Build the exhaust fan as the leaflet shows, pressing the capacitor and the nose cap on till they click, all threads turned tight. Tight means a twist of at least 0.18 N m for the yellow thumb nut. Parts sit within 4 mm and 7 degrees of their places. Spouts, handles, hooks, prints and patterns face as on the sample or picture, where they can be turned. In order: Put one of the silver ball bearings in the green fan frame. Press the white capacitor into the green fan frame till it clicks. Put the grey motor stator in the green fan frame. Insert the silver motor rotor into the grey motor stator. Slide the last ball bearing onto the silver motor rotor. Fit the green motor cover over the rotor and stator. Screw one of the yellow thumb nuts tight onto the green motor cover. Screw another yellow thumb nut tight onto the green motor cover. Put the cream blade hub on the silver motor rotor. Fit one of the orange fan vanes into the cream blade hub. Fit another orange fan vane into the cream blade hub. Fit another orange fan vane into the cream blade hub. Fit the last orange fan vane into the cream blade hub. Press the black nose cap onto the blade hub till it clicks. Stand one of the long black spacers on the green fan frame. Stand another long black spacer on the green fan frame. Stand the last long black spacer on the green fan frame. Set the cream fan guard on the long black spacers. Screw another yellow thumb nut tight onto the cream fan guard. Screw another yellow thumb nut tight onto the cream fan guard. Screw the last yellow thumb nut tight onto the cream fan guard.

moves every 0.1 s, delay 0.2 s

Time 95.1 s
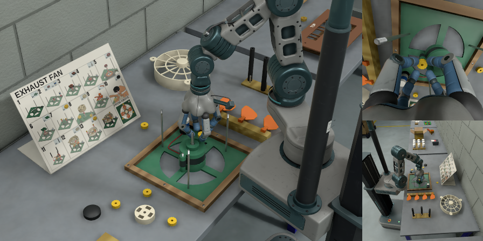C538 R513781593500600500405500468031t500475658i525500657m500524657r476500657e566667599

R511500502
R509500509
R501500511
R494500512
R495500508
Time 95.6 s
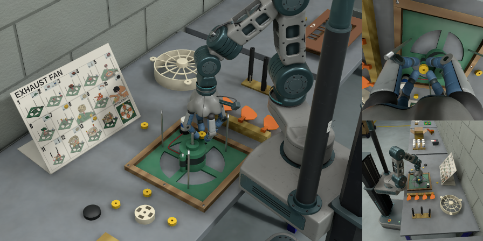C538 R517781593500600500405500467032t500476657i524500657m500527658r476500658e570667600

R498500504i499500500m500497499
Ri497500499
Ri496500499
R498501501i495500498
R494501498i494500498
R489500494i493500498
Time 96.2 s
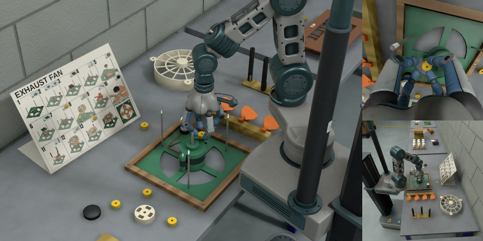C538 R516781595500600500405500467030t500476657i528500659m500525657r476500658e569667600

R491500490
R498500488i493500498
R506500490i495500498m500501500
R510500495i501500500
R511500503t500502499
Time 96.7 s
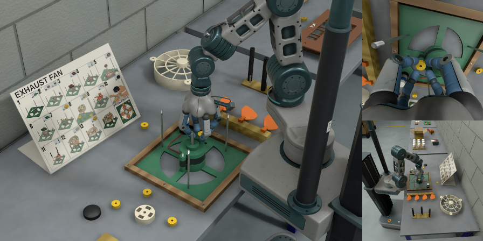C538 R514781592500600500405500468031t500474658i522500657m500524657r476500658e566667599

R509500509i503500501
R501500511r502500499
R493500511m500497500
R489500505
R488500497m500496499
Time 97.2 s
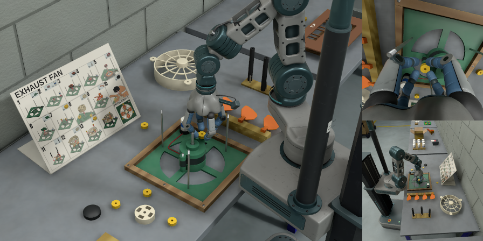C538 R516781594500600500405500467032t500476657i524500657m500528658r476500657e570667600

R492500490m500499500
R499500488i496500499
R506500490
R510500495i499500500
R511500503
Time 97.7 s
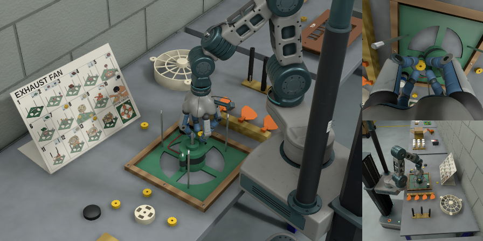C538 R514781591500600500405500468030t500475658i524500658m500524658r476500657e567667599

R509500508
R501500511e503502504
R494500511m500498499e498505504
R490500505m500497498
R488500497i499500499m500497498
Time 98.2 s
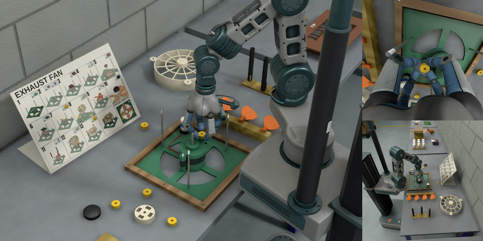C538 R516781595500600500405500467031t500476657i525500658m500526659r476500657e569667600

R491500491m500499499
R499500489i496500498
R506499490
R510500494i499500500
R510500503
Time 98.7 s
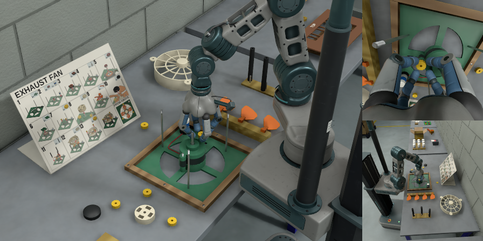C538 R514781592500600500405500468031t500474658i524500657m500524657r476500657e567668600

R509500509m500500501
R501500511
R494501511
R490501505m500497499
R488500497m500497499
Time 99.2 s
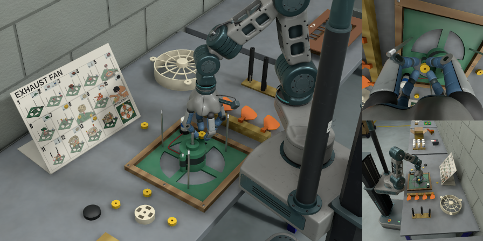C538 R516781595500600500405500467031t500476657i525500658m500526658r476500657e569668600

R492500491m500499499
R499500489
R506499490
R510500495
R511500503
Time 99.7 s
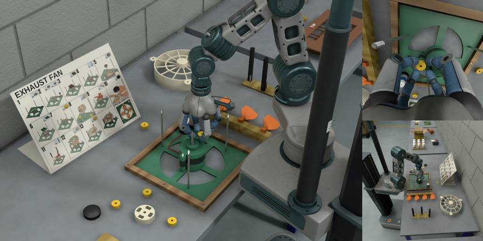C538 R514781591500600500405500468030t500475658i524500658m500524657r476500657e568668599

R509500509
R501500511
R494501511
R489500505
R488500497m500496499
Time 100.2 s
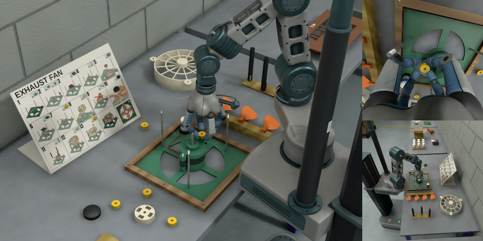C538 R516781595500600500405500467032t500476657i525500658m500527658r476500657e569667600

R492500491m500499500
R499500489i496500498
R506499490
R510500494
R510500503i500500501
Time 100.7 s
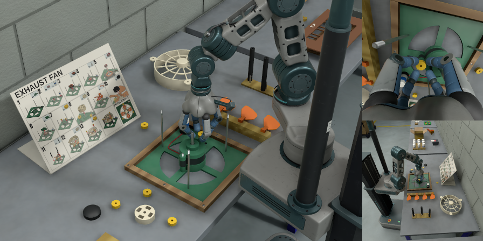C538 R514781592500600500405500468031t500474658i524500657m500524657r476500657e567668600

R509500509i501500501
R501500511
R494501511
R490501505m500497499
R488500497m500497499
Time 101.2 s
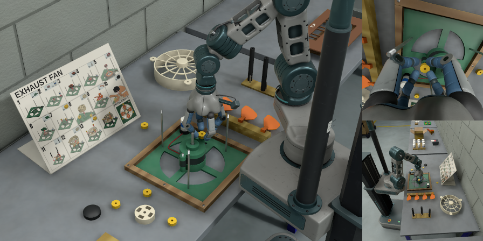C538 R516781594500600500405500467032t500476657i524500658m500527658r476500657e570667600

R492500490i496500498
R499500488i495500498m500499500
R506499490i497500499
R510499495i499500500
R511500503
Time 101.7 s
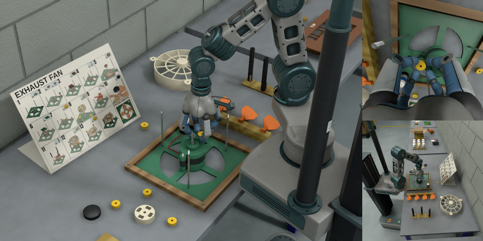C538 R514781591500600500405500468030t500475658i524500657m500524657r476500657e567668599

R509500509i501500500
R501500511m500501500
R494501511m500498499
R495501508
Rm500497499
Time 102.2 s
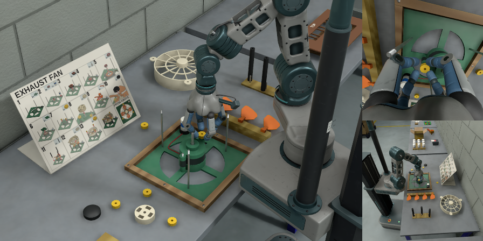C538 R516781594500600500405500467032t500476657i524500657m500527659r476500657e570667600

R499500502i497500499
Ri496500499
R498500501i495500499
R494500498i494500499
R490500495i493500498
R492500490i492500498
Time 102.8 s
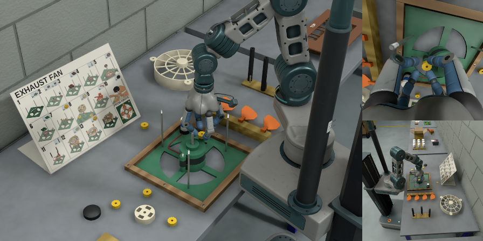C538 R515781595500600500405500467029t500476657i528500658m500524658r476500657e568668600

R498500488
R505500490i494500498
R510500495i501500500
R511500503i503500501
R509500509
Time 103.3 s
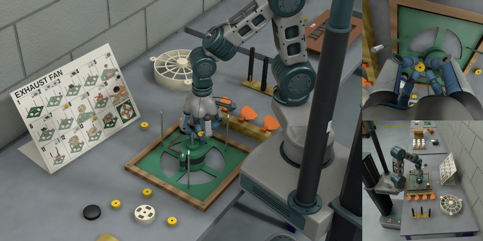C538 R514781591500600500405500468030t500475657i520500656m500524657r475500658e567667599

R500500511
R493500511m500498499
R489500505i501500500m500496499
R488500497m500497499
R492500491m500499500
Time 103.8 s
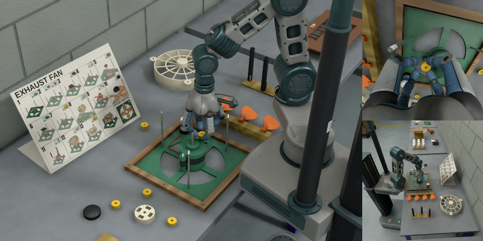C538 R515781595500600500405500467030t500476657i527500659m500525658r476500657e568667600

R499500489i496500498
R507500490
R510500495i499500500
R510500503
R509500509
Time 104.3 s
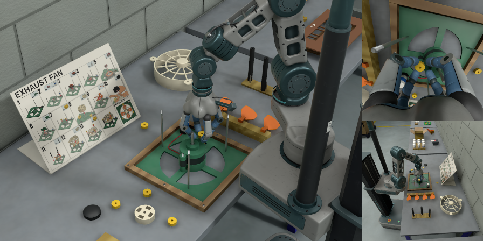C538 R514781591500600500405500468030t500475657i524500657m500524658r475500658e567667599

R501500511
R495500510t500496500i504500500m500502499r497500500
R494500503
R496501494i503500500
R498504493
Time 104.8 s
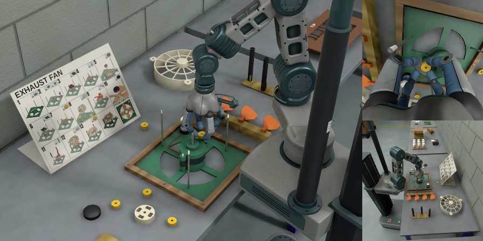C538 R515781595500600500405500468035t500473657i527500658m500527658r473500657e569667600

R500506497500498500500i499500500m500499500r501500500
R500505500500487500500t500505498i491500497m500491497r509500497
R500502500500477500500t500504500i495500500m500496500r505500500
R500500500500481500500i496500500m500496500r504500500
Rt500502501i498500501m500498501r502500501
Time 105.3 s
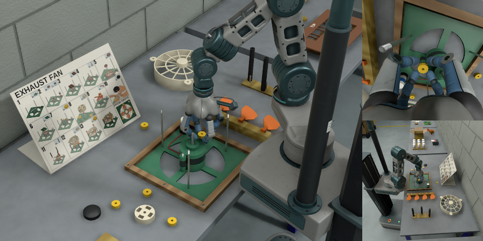C538 R515783593500600500410500456030t500475656i524500657m500524656r476500656e567668600

R500500500t500504501i496500501m500497501r504500501
R500500500500504500500t500504500i496500500m500496500r504500500
R500500500500524500500t500505500i501500500m500496500r505500500
R500500500500545500500t500505500i501500499m500499500r501500500
R500500500500555500500t500503499i493500497m500495498r505500498
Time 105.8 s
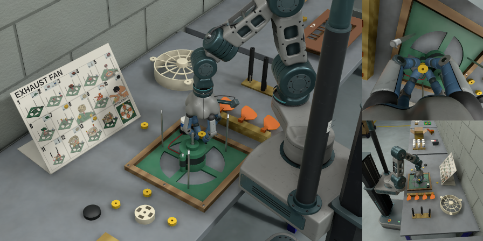C538 R515782593500600500409500458021t500480658i521500658m500520658r481500658e567668600

R500500500500553500500t500510494i481500491m500484491r516500491
R499500500500534500500t500516490i472500485m500473484r527500484
R499500500500513500500t500518489i470500483m500471482r529500482
Ri471500483
hold
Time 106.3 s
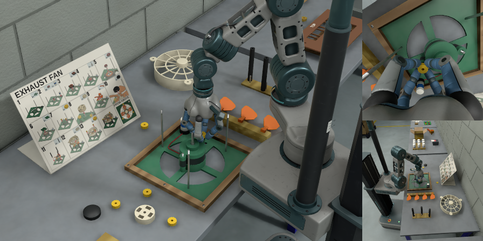C538 R515783593500600500404500527017t500482656i519500657m500518657r483500657e566667599

Rt500513493i478500488m500479488r522500487
R500499500500502500500t500505498i492500497m500493497r508500497
R500499500500503500500t500499500i501500500m500501500r499500500
Rt500497500i503500500m500503500r497500500
R500500500500496500500t500496499i504500499m500504499r496500499
R500500500500475500500
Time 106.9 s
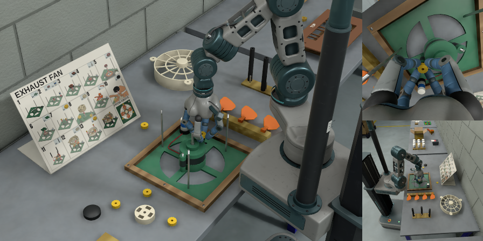C538 R515783593500600500404500529021t500480657i521500658m500520657r481500658e566667599

R500500500500453500500t500498500m500502500r496500500
R500500500500443500500t500498501i502500501m500502501
R500500500500446500500t500502502i497500501m500498502r503500501
R500500500500466500500m500497501
R500500500500487500500t500504500i495500500m500495500r505500500
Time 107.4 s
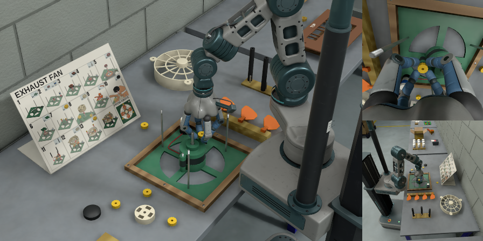C538 R515783593500600500407500464028t500476657i524500657m500524657r476500657e566667600

Rt500506500i495500500m500494500r506500500
R500500500500504500500t500506500i499500500m500494500r506500500
R500500500500524500500t500503498i494500497m500494497r506500497
R500500500500545500500t500510493i482500490m500483490r517500490
R500500500500556500500t500517489i472500483m500473483r526500483
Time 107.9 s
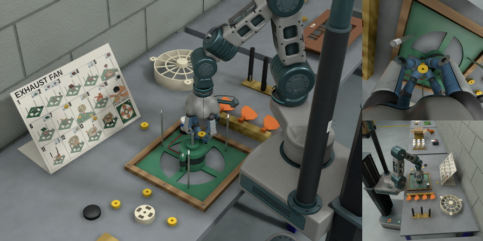C538 R515782593500600500409500458020t500481659i521500658m500519659r482500659e567667600

R500500500500553500500t500519489i470500482m500471482r529500481e502502501
R500499500500534500500i471500482m500472482r528500482
R500499500500513500500
hold
hold
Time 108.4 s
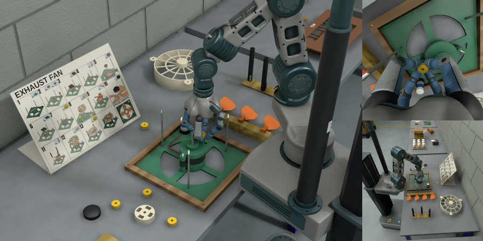C538 R515783593500600500404500526017t500482656i519500657m500518657r483500657e567668600

R500499500500502500500t500514493i478500488m500479488r522500488
R500499500500503500500t500505498i492500497m500492497r508500497
Rt500499500i501500500m500501500r499500500
R500499500500496500500t500497500i503500500m500503500r497500500
R500500500500475500500t500495499i505500499m500504499r495500499
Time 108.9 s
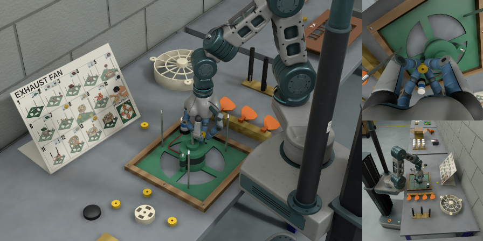C538 R515783593500600500404500529019t500481657i520500658m500519658r482500658e567668600

R500500500500453500500
R500500500500443500500t500498500i502500500m500503500r496500500
R500500500500446500500t500502501i497500500m500496500r504500500
R500500500500466500500t500502501m500496500r504500500
R500500500500487500500t500503500i496500500m500496500r505500500
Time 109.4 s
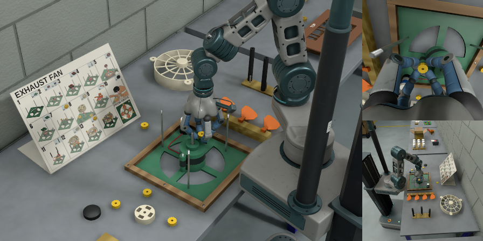C538 R515783593500600500407500464028t500476656i524500657m500523657r477500657e567668600

Rt500504500i496500500m500499500r505500500
R501500500500504500500i501500500m500501500
R501500500500524500500t500499501i499500500m500499500r501500500
R500500500500545499500t500506497i488500495m500487495r512500494
R500500500500555499500t500512493i479500489m500477488r521500487
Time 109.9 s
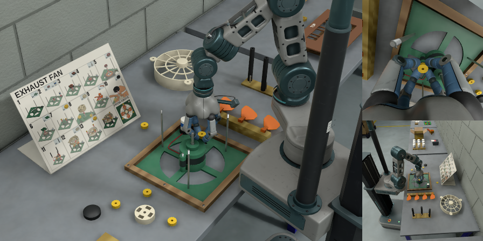C538 R515782593500600500413500451022t500480657i522500657m500521658r481500658e567668600

R500500500500553500500t500518489i471500483m500471482r530500481
R500499500500534501500t500517490
R500499500500513500500t500516491i473500483r528500482
Rm500473483
R500499500500500500500
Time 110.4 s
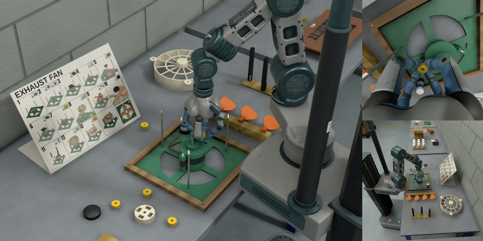C538 R515783593500600500403500526017t500482656i519500657m500518657r483500657e567668600

Rt500512494i479500489m500479488r522500488
R500499500500502500500t500504498i493500496m500493496r508500496
R500499500500503500500t500499500i501500500m500501500r499500500
Rt500497500i503500500m500503500r497500500
R500499500500496500500t500497500i503500500m500503500r497500500
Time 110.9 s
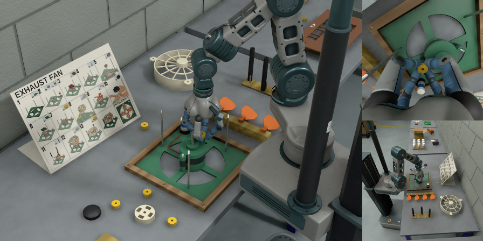C538 R515783593500600500404500529020t500480656i520500657m500519657r482500657e567667600

R500500500500475500500
R500500500500453500500m500503500r497500500
R500500500500443500500t500499501i502500500m500503500r496500500
R500500500500446500500t500502501i497500500m500496500r505500500
R500500500500466500500i497500501m500496501r505500500
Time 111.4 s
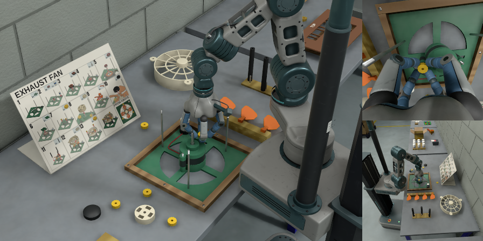C538 R515783593500600500401500484026t500477656i523500657m500523657r478500657e567667600

R500500500500487500500t500504501
Rt500504500i496500500m500495500r505500500
R500500500500504500500t500503500i500500499m500500499r501500500
R500500500500524500500t500506496i488500494m500488494r512500494
R500500500500545500500t500513492i478500488m500477487r522500487
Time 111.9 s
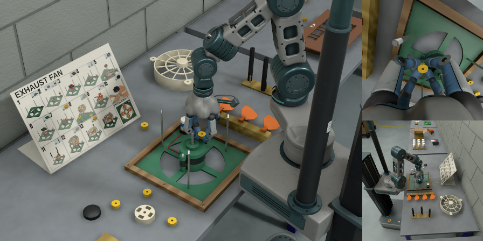C538 R515782593500600500416500446020t500480658i521500658m500520658r481500658e567667600

R500500500500555500500t500519488i470500482m500469481r530500480
R500499500500553500500t500518490m500471482r529500481
R500499500500534500500i472500483r528500482
R500499500500513500500
hold
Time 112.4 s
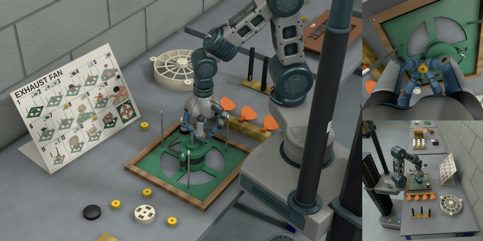C538 R515783593500600500403500524017t500482656i519500657m500518657r483500657e566667599

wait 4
R500498500
hold
hold
R500498500500502500500t500509496i485500493m500485492r515500492
R499498500500504500500t500499500i501500500m500499500r500500501
Rt500498500i502500500m500502500r498500500
R500499500500496500500t500496500i504500500m500504500r496500500
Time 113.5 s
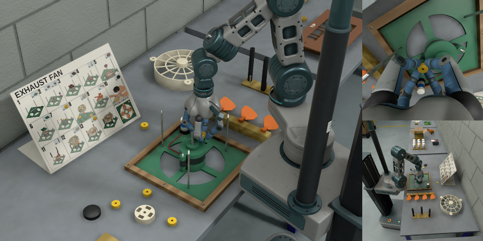C538 R515783593500600500404500529019t500481657i520500657m500519657r482500658e567667599

R500499500500475500500r497500499
R500500500500453499500
R500500500500443499500t500499500m500503500r496500500
R501500500500446500500t500503501i496500500m500495500r505500500
R501500500500466500500m500495500r505500500
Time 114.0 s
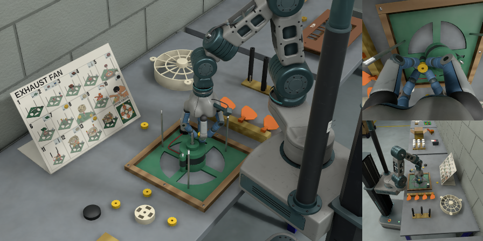C538 R515782593500600500401500484026t500477657i524500657m500522657r478500657e567667599

R501500500500487500500t500504500i496500500
Rt500505500i501500500m500500499
R500500500500504500500t500503499i495500498m500494498r505500498
R500500500500524500500t500510495i483500492m500483492r517500492
R500500499500545500500t500516490i473500485m500472484r526500484e501502501
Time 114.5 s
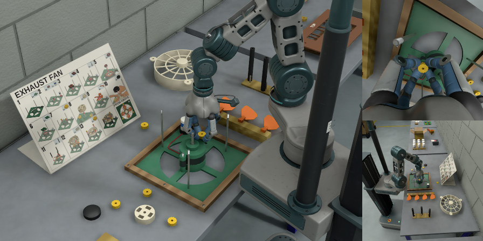C538 R515782593500600500416500446021t500481658i522500658m500521658r481500658e567667600

R500500500500555500500t500518489i471500482m500470481r529500481
R500500500500553500500i472500483m500471482
R500500500500534500500r528500482
R500499500500513500500
hold
